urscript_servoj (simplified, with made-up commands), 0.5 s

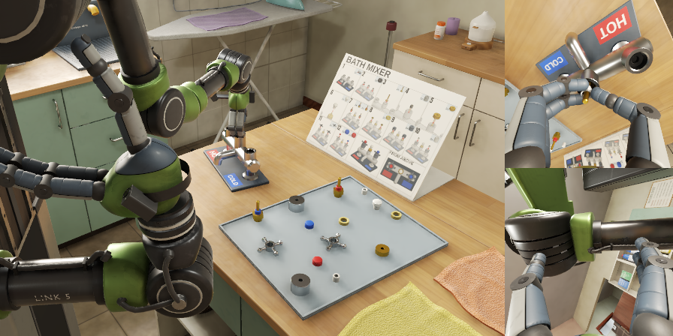R joints 2 -44 135 0 95 0, 76 -219 1464, -72 3 69, -69 2 -72, 126, tips 0 -75 146, 12 74 147, -12 74 147. L joints 57 8 85 -10 -58 -162, 329 638 967, -2 -7 -100, 30 95 -7, 3, tips 0 11 129, 12 -9 130, -12 -10 131. Torso joints 843. Base. Camera 220 -660 1666, 10 84 -53, 99 -11 0
right: servoj([0.0373, -0.7755, 2.3589, -0.0028, 1.6646, 0.0006])
right: rq_move(0)
right: set_thumb([0.000, -0.075, 0.146])
right: set_index([0.012, 0.074, 0.147])
right: set_middle([-0.012, 0.074, 0.147])
left: servoj([1.0022, 0.1349, 1.4769, -0.1830, -1.0052, -2.8271])
left: rq_move(249)
left: set_thumb([0.000, 0.011, 0.129])
left: set_index([0.012, -0.009, 0.130])
left: set_middle([-0.012, -0.010, 0.131])
set_torso([0.843])
set_base([0.000, 0.000, 0.0000])

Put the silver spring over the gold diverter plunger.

left: rq_move(213)
left: set_thumb([0.000, 0.020, 0.129])
left: set_index([0.012, -0.019, 0.131])
left: set_middle([-0.012, -0.018, 0.130])
set_base([0.000, 0.000, -0.0001])
